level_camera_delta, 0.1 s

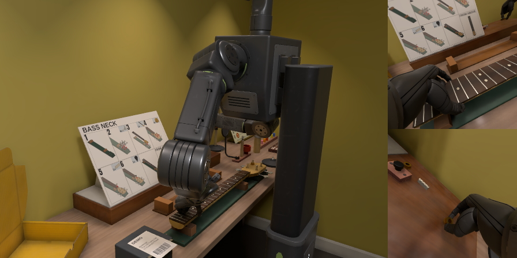R 16 491 1532, 0 100 1, -83 0 55, 5, tips 12 27 104, 13 52 105, 6 37 53, -9 34 48, -18 34 43. L 5 520 941, 24 90 37, 84 0 -55, 34, tips 13 -8 104, 13 -71 106, 5 -38 53, -8 -36 47, -18 -35 43. Base. Camera 525, 1 24 97, 100 -3 0

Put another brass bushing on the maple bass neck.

R560486478500521500495t503512496i502489496m500500500r500501499l500501499 L500499500500500500485t501485499i500514499m500500500r500500500l500500500 B500500500
